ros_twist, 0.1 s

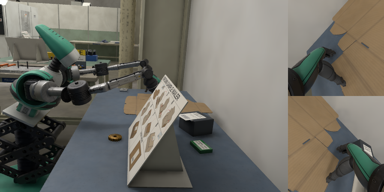R 779 -261 839, -10 -2 -99, 99 10 -10, 96, tips 15 -12 123, 21 106 124, 4 106 125, -13 107 122, -28 104 102. L 794 222 827, -10 3 -99, -98 15 11, 96, tips 15 12 123, 21 -106 124, 4 -106 126, -13 -107 122, -28 -104 102. Base. Camera 620 -1421 1232, 6 96 -26, 100 -5 6

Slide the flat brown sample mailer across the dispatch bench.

right_twist: {linear: {x: 0.001, y: 0.009, z: -0.066}, angular: {x: 0.00, y: 0.00, z: 0.00}}
right_gripper: {position: 0.096}
right_thumb: {thumb_x: 0.000, thumb_y: 0.000, thumb_z: 0.000}
right_index: {index_x: 0.000, index_y: 0.000, index_z: 0.000}
right_middle: {middle_x: 0.000, middle_y: 0.000, middle_z: 0.000}
right_ring: {ring_x: 0.000, ring_y: 0.000, ring_z: 0.000}
right_little: {little_x: 0.000, little_y: 0.000, little_z: 0.000}
left_twist: {linear: {x: 0.000, y: 0.000, z: -0.040}, angular: {x: 0.00, y: 0.00, z: 0.00}}
left_gripper: {position: 0.096}
left_thumb: {thumb_x: 0.000, thumb_y: 0.000, thumb_z: 0.000}
left_index: {index_x: 0.000, index_y: 0.000, index_z: 0.000}
left_middle: {middle_x: 0.000, middle_y: 0.000, middle_z: 0.000}
left_ring: {ring_x: 0.000, ring_y: 0.000, ring_z: 0.000}
left_little: {little_x: 0.000, little_y: 0.000, little_z: 0.000}
cmd_vel: {linear: {x: 0.000, y: 0.000}, angular: {z: 0.00}}
